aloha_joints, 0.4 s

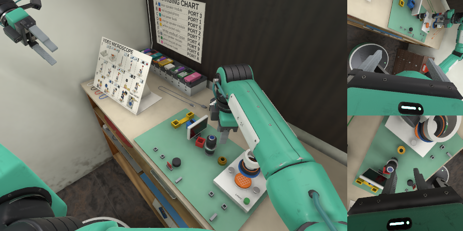R joints 114 64 -105 105 -79 94 100, 550 -384 190, 1 0 -100, -87 -49 -1, 41. L joints 104 57 -57 122 -55 80 -110, 405 145 406, 13 -64 -76, -17 -77 62, 110. Torso joints 586. Camera 132 -470 651, 62 39 -68, 52 -85 -3
[1.818, 1.002, -0.998, 2.137, -0.953, 1.403, -1.918, 1.00, 1.986, 1.123, -1.825, 1.826, -1.381, 1.635, 1.751, 0.37, 0.586]

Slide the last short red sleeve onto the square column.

[1.820, 1.001, -0.997, 2.136, -0.952, 1.404, -1.916, 1.00, 1.884, 0.928, -1.879, 1.739, -1.395, 1.478, 2.252, 0.37, 0.586]
